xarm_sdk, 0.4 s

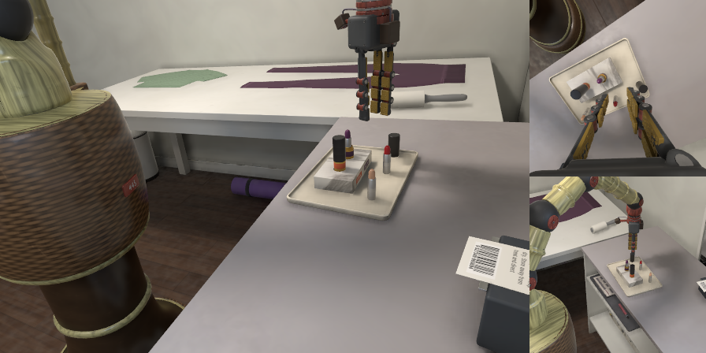R 728 118 138, 0 -1 -100, 68 73 -1, 38. Camera 671 -639 384, -22 86 -46, 98 18 -12
arm.set_servo_cartesian([728.1, 117.5, 138.3, -179.6, 0.2, 137.0])
arm.set_gripper_position(244)

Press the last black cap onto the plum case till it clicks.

arm.set_servo_cartesian([772.1, 160.7, 96.4, -180.2, 0.3, 137.0])
